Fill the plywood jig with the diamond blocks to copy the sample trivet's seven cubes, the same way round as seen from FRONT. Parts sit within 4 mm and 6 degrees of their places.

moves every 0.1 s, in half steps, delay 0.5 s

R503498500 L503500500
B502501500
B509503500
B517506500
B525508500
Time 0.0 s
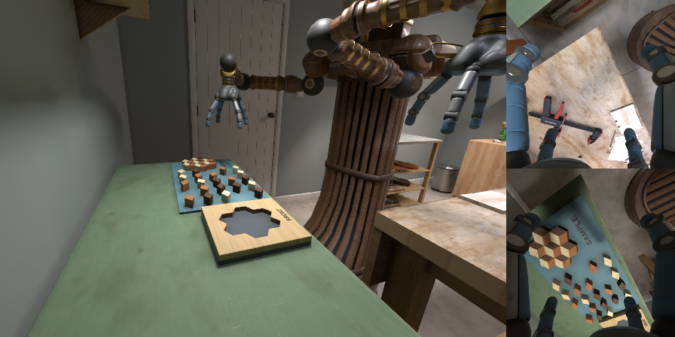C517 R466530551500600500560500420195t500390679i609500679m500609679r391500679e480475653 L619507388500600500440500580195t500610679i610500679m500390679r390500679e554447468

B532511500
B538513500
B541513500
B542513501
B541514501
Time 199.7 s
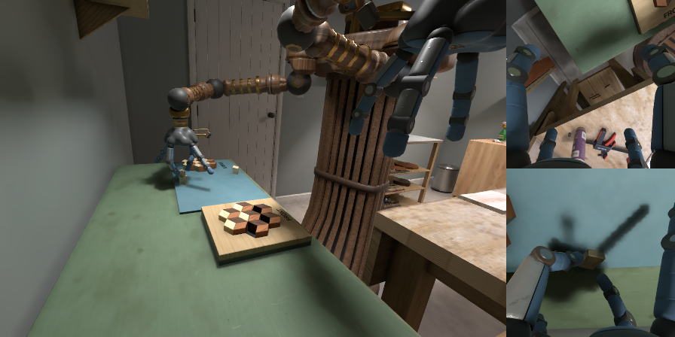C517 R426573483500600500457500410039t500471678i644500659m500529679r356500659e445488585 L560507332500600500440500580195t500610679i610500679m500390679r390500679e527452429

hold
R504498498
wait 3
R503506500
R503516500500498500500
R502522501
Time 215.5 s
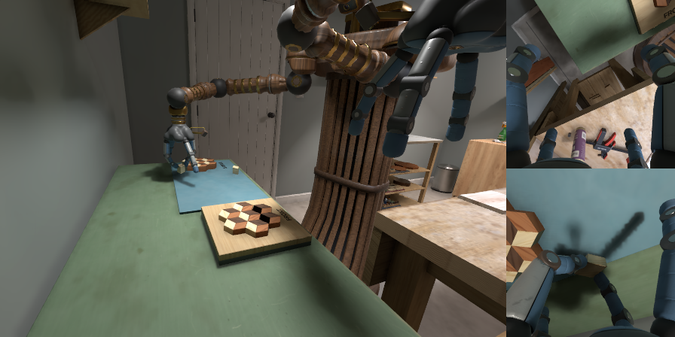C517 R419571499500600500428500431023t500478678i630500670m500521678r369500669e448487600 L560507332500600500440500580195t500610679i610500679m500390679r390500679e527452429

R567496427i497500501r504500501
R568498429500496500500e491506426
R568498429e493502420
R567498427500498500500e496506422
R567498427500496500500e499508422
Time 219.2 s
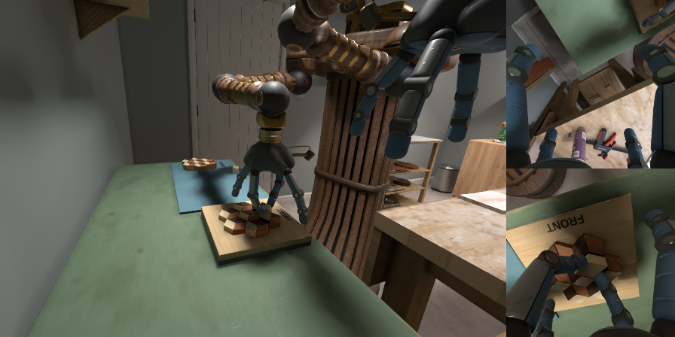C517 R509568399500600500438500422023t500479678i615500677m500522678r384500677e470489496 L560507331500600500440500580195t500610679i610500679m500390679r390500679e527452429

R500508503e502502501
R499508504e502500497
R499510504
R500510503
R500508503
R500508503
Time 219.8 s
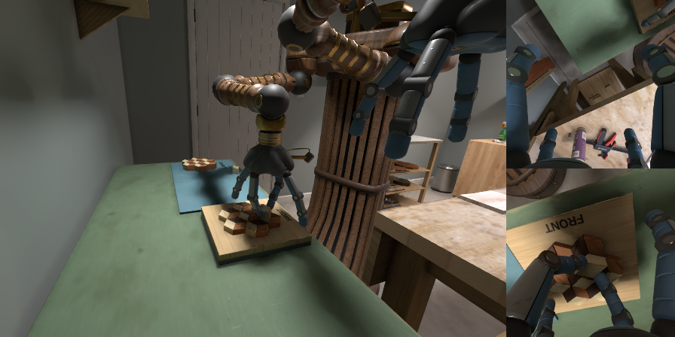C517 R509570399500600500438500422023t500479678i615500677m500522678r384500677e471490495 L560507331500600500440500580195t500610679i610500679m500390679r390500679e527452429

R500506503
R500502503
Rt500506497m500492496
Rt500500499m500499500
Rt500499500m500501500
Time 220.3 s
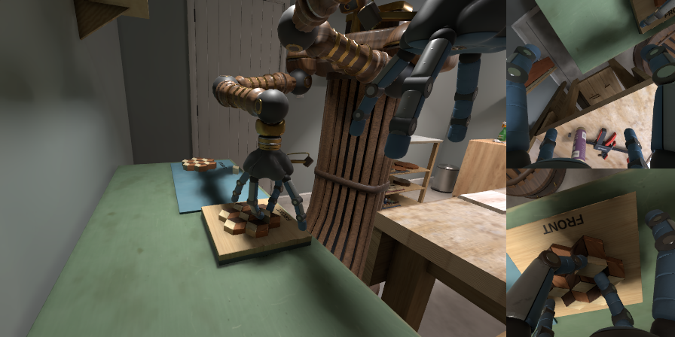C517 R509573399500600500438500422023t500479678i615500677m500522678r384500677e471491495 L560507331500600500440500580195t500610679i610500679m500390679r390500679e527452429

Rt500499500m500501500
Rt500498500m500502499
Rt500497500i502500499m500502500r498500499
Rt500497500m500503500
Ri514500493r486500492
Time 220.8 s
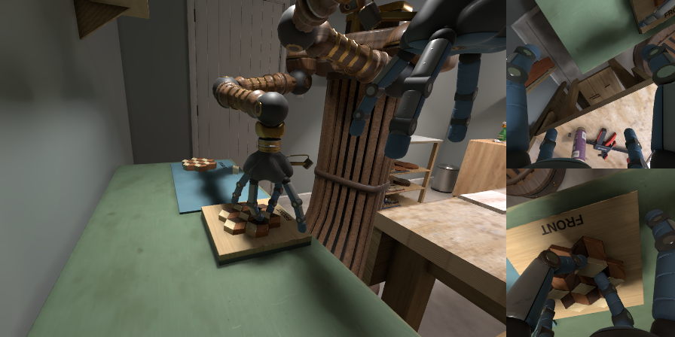C517 R509574399500600500438500422025t500478679i615500677m500522679r384500677e471491495 L560507331500600500440500580195t500610679i610500679m500390679r390500679e527452429

Rt500498500i520500489m500502500r483500490
Ri517500490r483500490
Ri515500490m500501500r485500489
Ri511500491r488500490
Ri508500493r491500493
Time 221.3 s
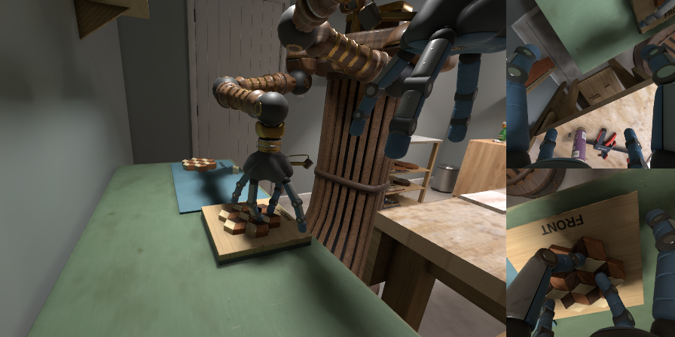C517 R509574399500600500438500422032t500474679i616500676m500525679r383500677e471491495 L560507331500600500440500580195t500610679i610500679m500390679r390500679e527452429

Ri503500497
Ri503500497r498500498
R499492512t500498500i503500497m500502500
R495478524r499500499
R489472544498498499500t500499500i506500495r497500497
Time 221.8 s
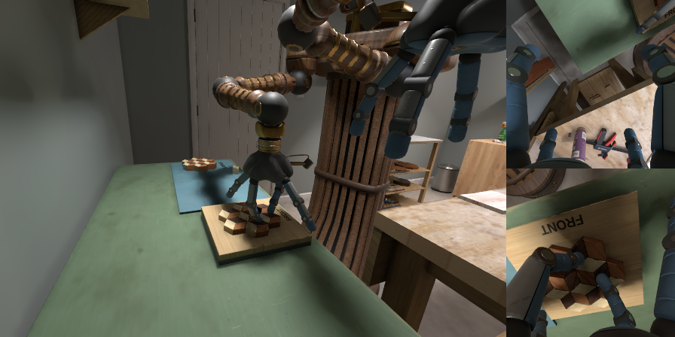C517 R509574399500600500438500422036t500472679i642500661m500527679r360500662e471491495 L560507331500600500440500580195t500610679i610500679m500390679r390500679e527452429

R483478572498496499500i507500494r497500497e457490555
R478488593500496500500i508500493r495500496e449492572
R476494599i503500497e450502580
R477498600503498500500r495500496e456504579
R477500600503496500500r497500497e460502580
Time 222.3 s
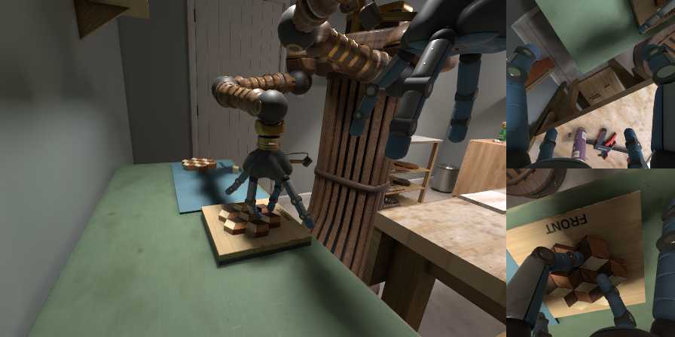C517 R508572401500600500438500422038t500471679i639500664m500529679r358500661e469491497 L560507331500600500440500580195t500610679i610500679m500390679r390500679e527452429

R476500602e461502588
R476500602503498500500e466502589
R477500600503496500500e470502590
R476500599e475498591
R475500601503498500500e478496596
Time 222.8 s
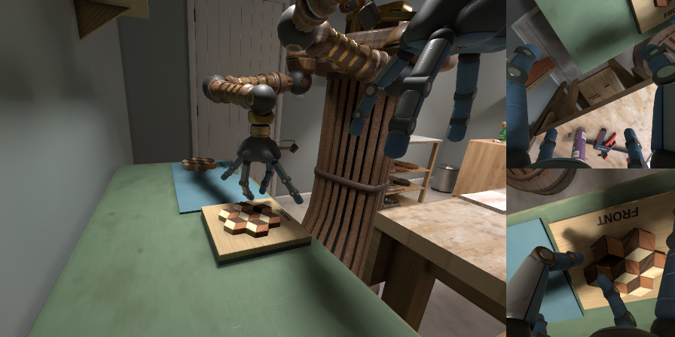C517 R503569425500600499440499420039t500471679i646500658m500529679r355500659e455489518 L560507332500600500440500580195t500610679i610500679m500390679r390500679e527451429

R476500602503496500500e484494595
R477500600e487496600
R477500598503498500500e493496600
R476500599503496500500e499494602
R476498599e504488605
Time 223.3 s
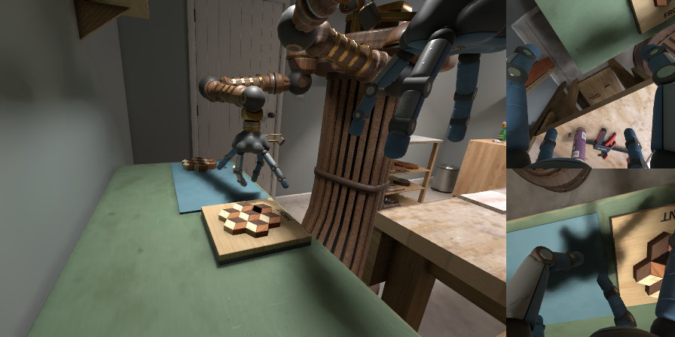C517 R496569452499600499443499418039t500471679i646500658m500529679r354500657e446488544 L560507332500600500440500580195t500610679i610500679m500390679r390500679e527452429

R477498600503498500500e510488607
R479500599503496500500e516488609
R477502598e523486610
R477502598501498498500
R479506594503498500500
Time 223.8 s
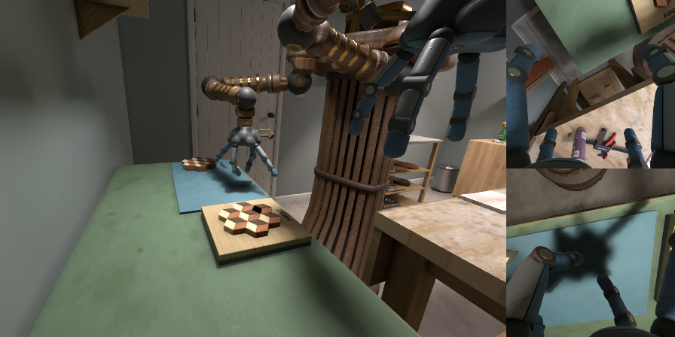C517 R489569480500600499446499416039t500471679i646500658m500529679r354500657e443486574 L560507332500600500440500580195t500610679i610500679m500390679r390500679e527451429

R481510586502498501500
R487514565502498501500
R492514541
R496510522e508496516
hold
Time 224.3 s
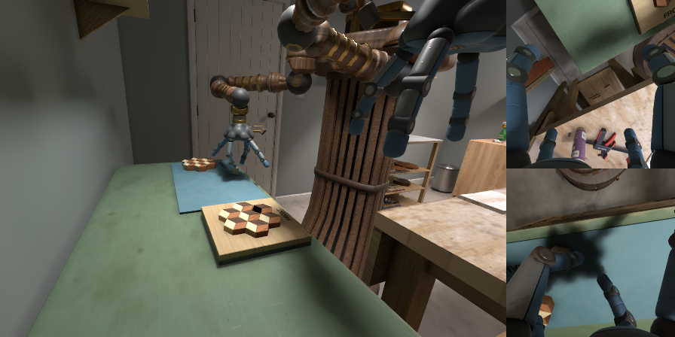C517 R482569508500600499448499415039t500471679i646500658m500529679r354500657e450483606 L560507332500600500440500580195t500610679i610500679m500390679r390500679e527451429

hold
R501498498500500500500
hold
hold
hold
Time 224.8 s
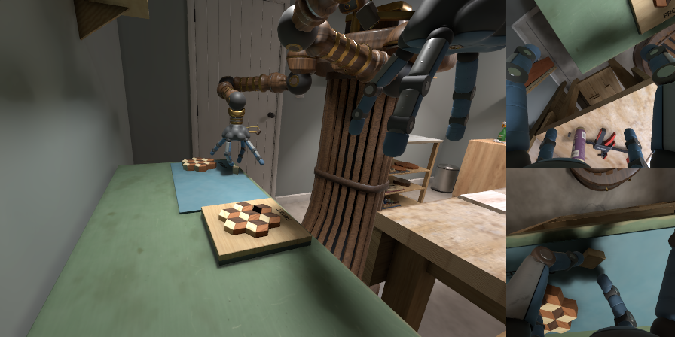C517 R478573524500600499449500414039t500471679i646500658m500529679r354500657e458482624 L560507332500600500440500580195t500610679i610500679m500390679r390500679e527452429

hold
R505498496
hold
hold
hold
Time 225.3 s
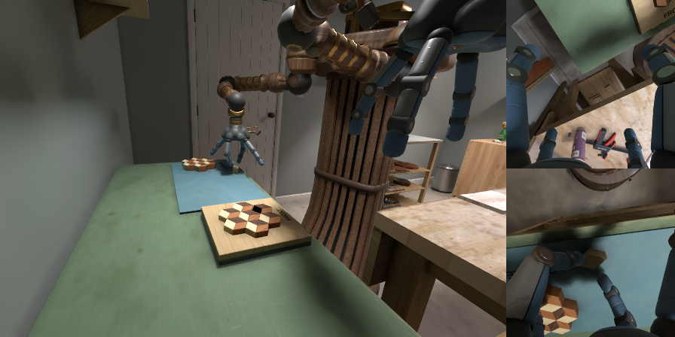C517 R478573524500600500449500414039t500471679i646500658m500529679r354500657e458482624 L560507332500600500440500580195t500610679i610500679m500390679r390500679e527452429

R503506500500498500500
R506514499
R504520498
R503522500
R504514501
R503506500
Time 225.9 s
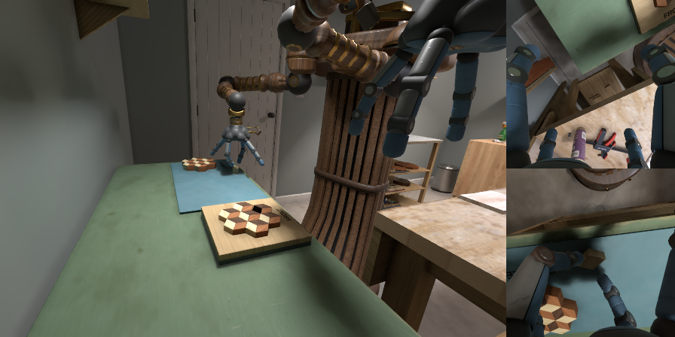C517 R478573523500600500449500414039t500471679i646500658m500529679r354500657e458482624 L560507332500600500440500580195t500610679i610500679m500390679r390500679e527452429

hold
hold
hold
Rt500505500m500495500
hold
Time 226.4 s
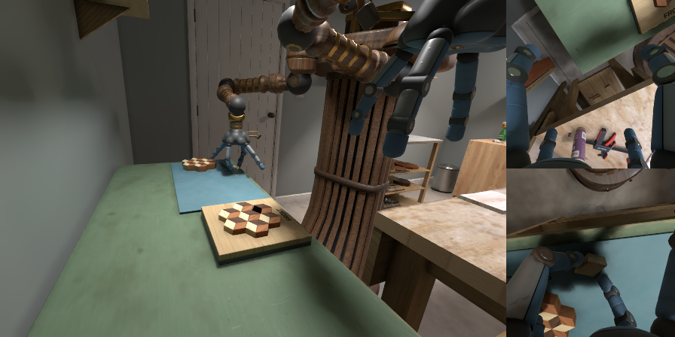C517 R479578523500600500450500413039t500471679i646500658m500529679r354500657e458485623 L560507332500600500440500580195t500610679i610500679m500390679r390500679e527452429

Rt500505500m500495500
Rt500505500m500495500
Rt500505500m500495500
Rt500503499i499500501m500495498r501500501
Rt500506496i494500505m500489494r507500506
Rt500511493i492500506m500483490
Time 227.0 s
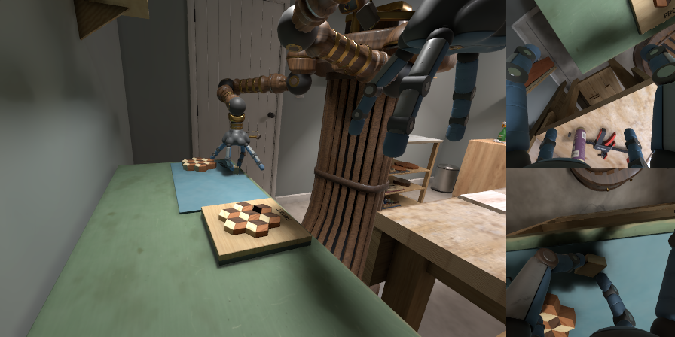C517 R478579523500600500450500413031t500475679i646500658m500526679r354500657e457486623 L560507332500600500440500580195t500610679i610500679m500390679r390500679e527452429

R503492500i492500506r508500506
R503480500t500512494i492500506m500484491r508500506
R502466501i492500506r508500506
R503454500i492500505r508500505
R505454494i492500505r508500505e493466490
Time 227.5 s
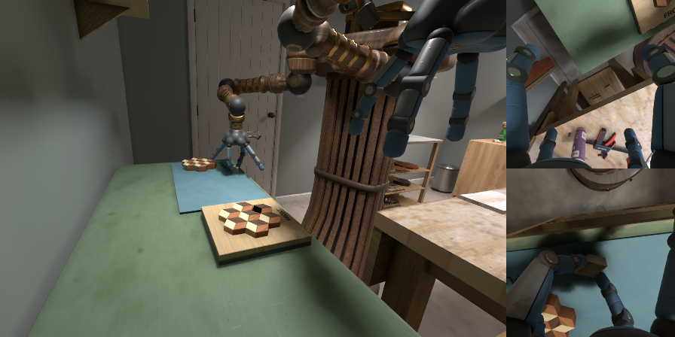C517 R479579523500600500450500413024t500478679i643500660m500522678r357500660e458486623 L560507332500600500440500580195t500610679i610500679m500390679r390500679e527452429

R507462480i492500505r508500505e485476474
R512470457500502500500i492500505r508500505e473494445
R517478430i491500504r509500505e461500416
R521486411500502500500i493500504r507500504
R525494404500504500500i494500503r505500502
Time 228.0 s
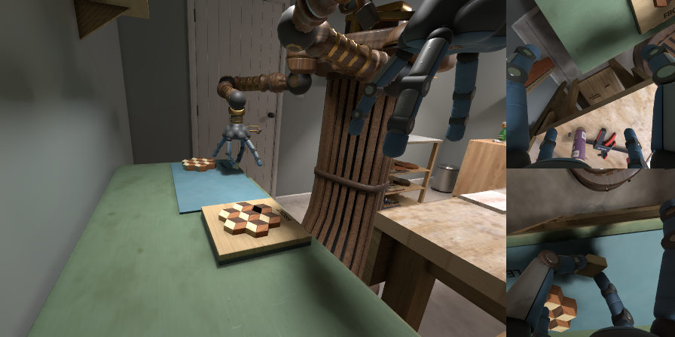C517 R479571523500600499450500413023t500479678i630500669m500522678r370500669e458482624 L560507332500600500440500580195t500610679i610500679m500390679r390500679e527452429

R526498405500504500500
R525498406500504500500r503500501e476514382
R525496406e482510387
R525498404499502502500e488508389
R525500404497504500500e496508392
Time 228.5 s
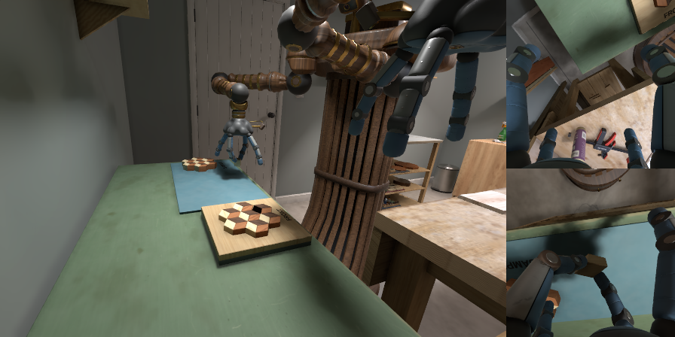C517 R482565506500600500448500414023t500479678i618500676m500522678r381500676e450479607 L560507332500600500440500580195t500610679i610500679m500390679r390500679e527452429

R525498406497504500500
R525498406
R523498405497504500500
R522498407e516508405
R522498407499502502500e519504407
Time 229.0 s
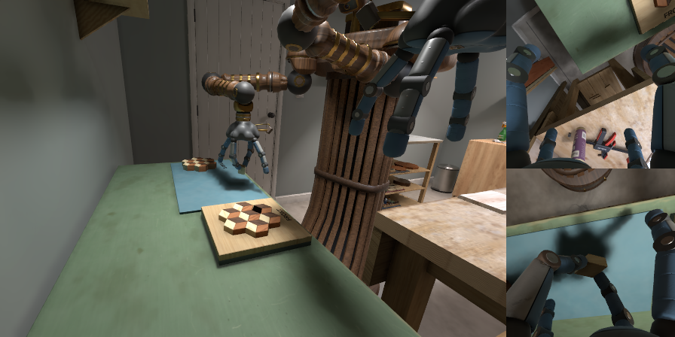C517 R489564479500600501445501416023t500479678i616500677m500522678r384500677e443482574 L560507332500600500440500580195t500610679i610500679m500390679r390500679e526451429

R523498405499504502500e524504408
R525498406e527506413
R524498408497504500500e533504412
R521498408497504500500e536502415
R520502413e537508423
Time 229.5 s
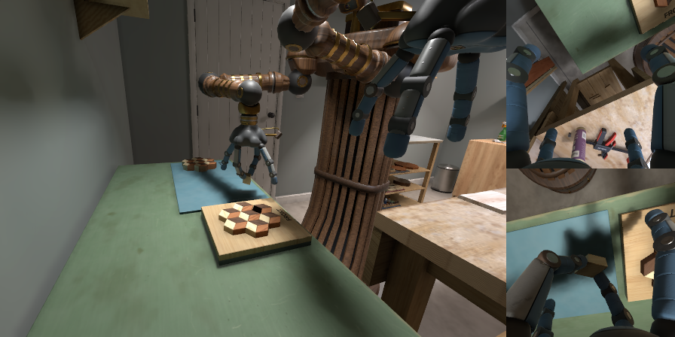C517 R495564452500600501442501418023t500479678i616500677m500522678r384500677e445484546 L560507332500600500440500580195t500610679i610500679m500390679r390500679e527452429

R520508420497502500500e537514433
R515514436e532512447
R509516462497502500500
R503508482
R501502496
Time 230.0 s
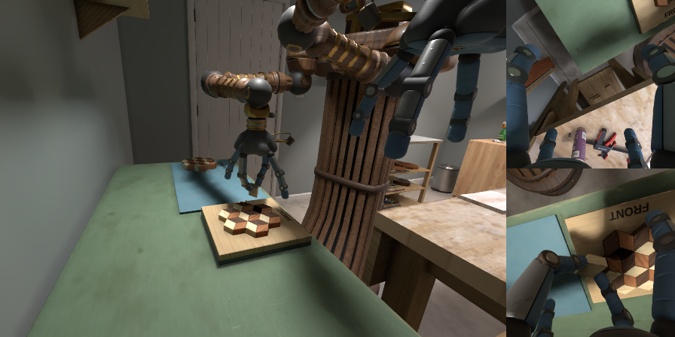C517 R501564425500600501439501420023t500479678i616500677m500522678r384500677e454484520 L560507331500600500440500580195t500610679i610500679m500390679r390500679e527452429

hold
R499498504499500502500
R498498503499500502500
R500498503
R500500503
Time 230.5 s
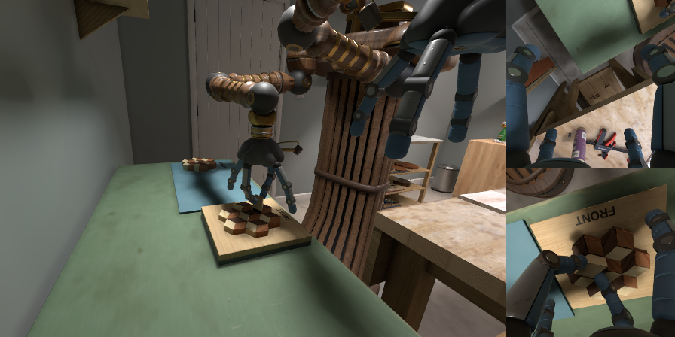C517 R504568412501600501438501421023t500479678i616500677m500522678r384500677e462487507 L560507331500600500440500580195t500610679i610500679m500390679r390500679e527452429

R498504503498498499500
R496508505
R498510506
R500510503
R502508501
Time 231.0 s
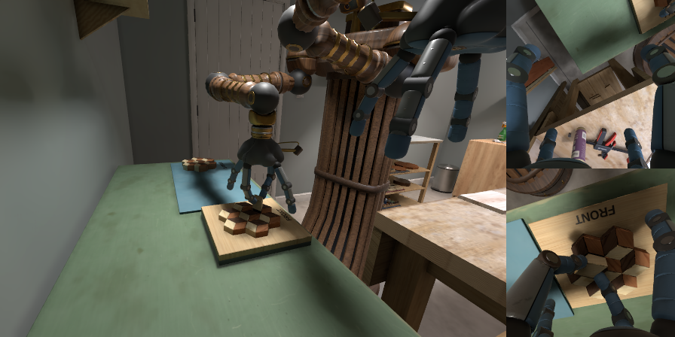C517 R504568412500600500438500421023t500479678i616500677m500522678r384500677e462487507 L560507331500600500440500580195t500610679i610500679m500390679r390500679e527452429

R502508501
R499510502
R499510502
R500508503
R500506503
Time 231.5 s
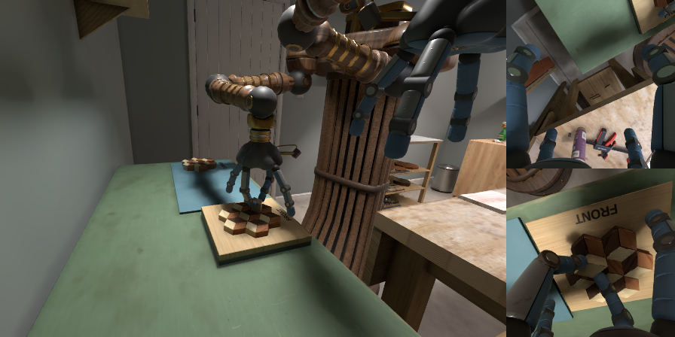C517 R504571412500600500439500421023t500479678i616500677m500522678r384500677e461489508 L560507331500600500440500580195t500610679i610500679m500390679r390500679e527452429

hold
R500500503t500507497m500491496
Rt500501500m500499500
Rt500499500m500501500
Rt500499499m500501499
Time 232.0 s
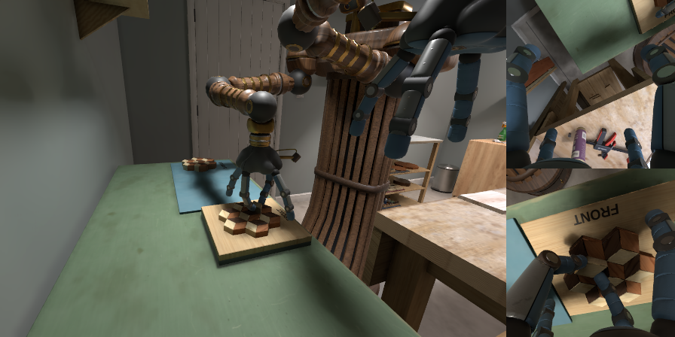C517 R504574412500600500439500421023t500479678i616500677m500522678r384500677e462490507 L560507331500600500440500580195t500610679i610500679m500390679r390500679e527452429

Rt500498499m500502499
Rt500498500m500502500
Rt500497500m500503500
Ri513500493r487500494
Rt500498500i517500491r483500491
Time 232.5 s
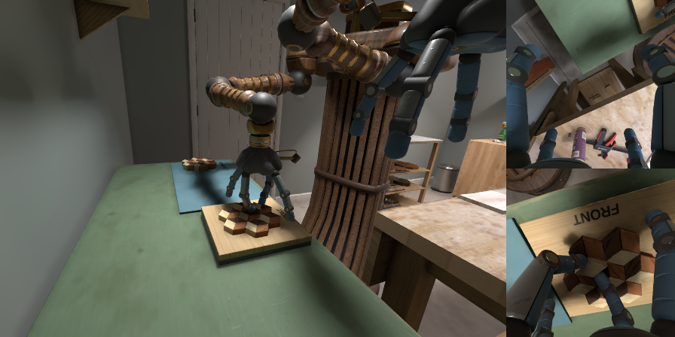C517 R503574412500600500439500421027t500477679i616500677m500523679r384500677e462491508 L560507331500600500440500580195t500610679i610500679m500390679r390500679e527452429

Ri520500488r479500487
Ri516500489m500501501r483500487
Ri513500490r487500490
Ri509500493
Rr496500497
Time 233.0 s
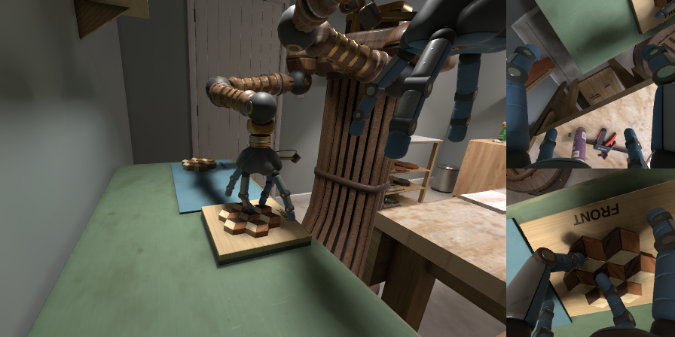C517 R503574412500600500439500421033t500474678i622500674m500526678r377500674e462491508 L560507331500600500440500580195t500610679i610500679m500390679r390500679e527452429

Ri502500498
R501498506r499500499
R500498507i501500499
R499498504i503500497
R500498503501500498500r498500498
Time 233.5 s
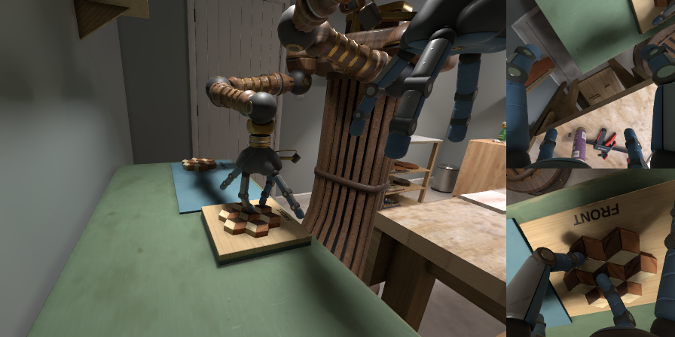C517 R503574412500600500439500421035t500473678i645500659m500528679r355500659e462491508 L560507331500600500440500580195t500610679i610500679m500390679r390500679e527452429

hold
Rt500497501m500502500
R500486503t500492501i504500496m500508500
R499472504t500488500m500512500e498484499
R490466507e495478504
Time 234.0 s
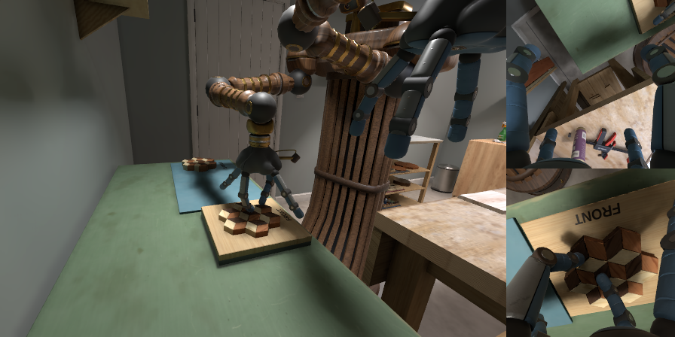C517 R503574413500600500439500421035t500473678i643500660m500528679r356500659e461491508 L560507331500600500440500580195t500610679i610500679m500390679r390500679e527452429

R477468510
R454474518
R432480524
R420480527e476492542
R417480531499502502500e477488540
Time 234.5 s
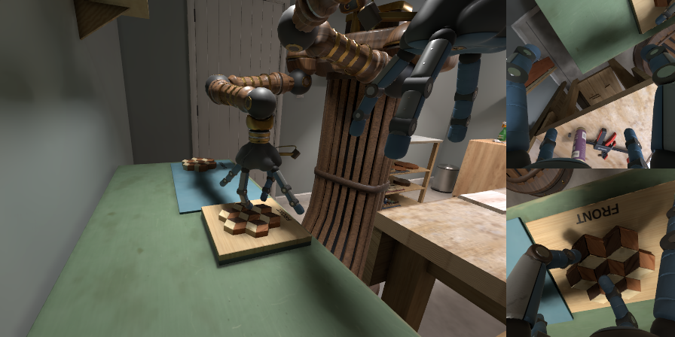C517 R503570413501600500439501421053t500463679i643500660m500536679r356500659e461489508 L560507331500600500440500580195t500610679i610500679m500390679r390500679e527452429

R417476531e478484543
R417472531e481486538
R417468531e484486535
R418468529e486484532
R425472527
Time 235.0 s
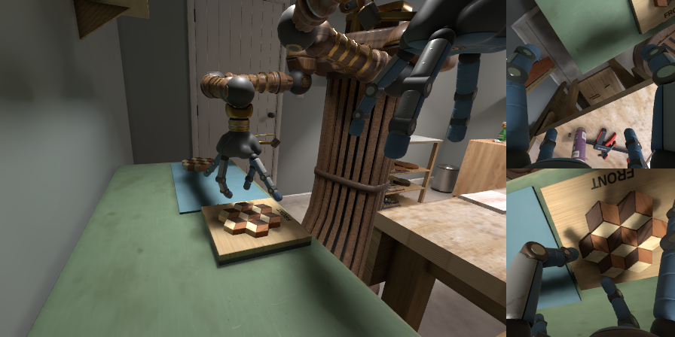C517 R486564418501600500439500421060t500460679i643500660m500540679r356500659e456485517 L560507331500600500440500580195t500610679i610500679m500390679r390500679e527451429

R435474524
R451482519
R472488511
R488494506
hold
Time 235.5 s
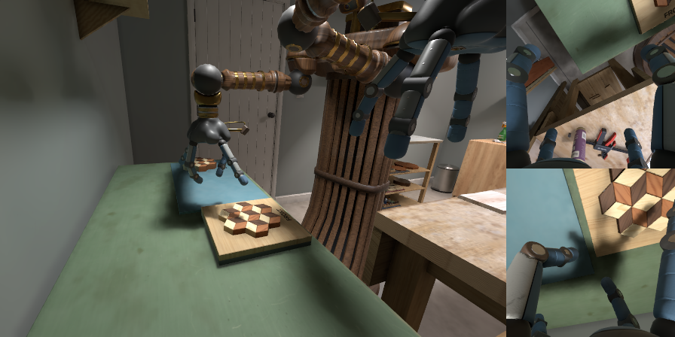C517 R463556426501600499438500421060t500460679i643500660m500540679r356500659e450480529 L560507332500600500440500580195t500610679i610500679m500390679r390500679e527452429

hold
hold
hold
hold
hold
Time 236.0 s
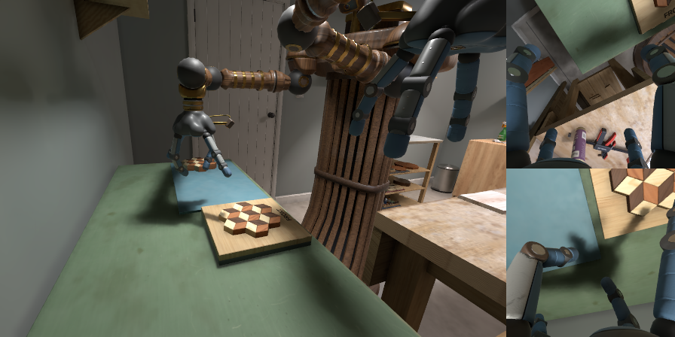C517 R453553429501600499438500421060t500460679i643500660m500540679r356500659e448479534 L560507332500600500440500580195t500610679i610500679m500390679r390500679e527452429

hold
hold
hold
hold
hold
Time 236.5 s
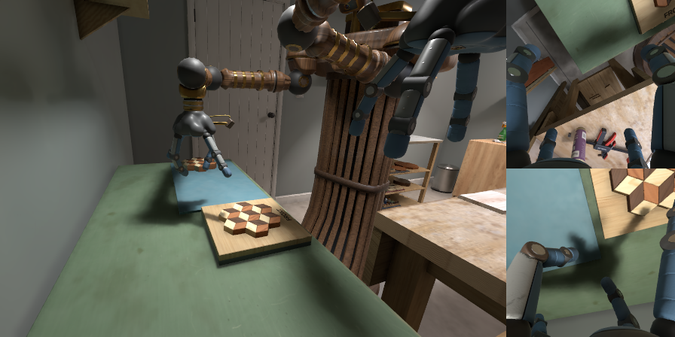C517 R453553429500600500438500421060t500460679i643500660m500540679r356500659e448479534 L560507332500600500440500580195t500610679i610500679m500390679r390500679e527452429

hold
hold
hold
hold
hold
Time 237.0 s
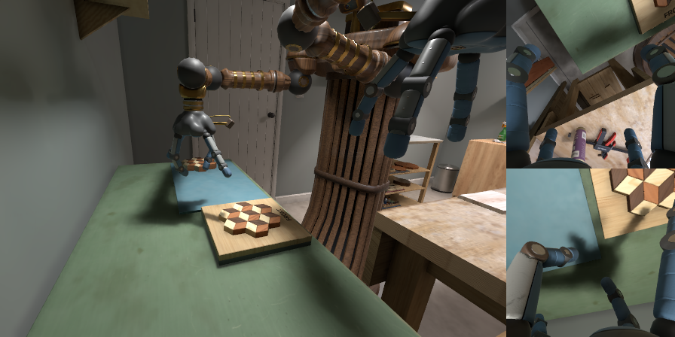C517 R453553429500600500438500421060t500460679i643500660m500540679r356500659e448479534 L560507332500600500440500580195t500610679i610500679m500390679r390500679e527452429

done
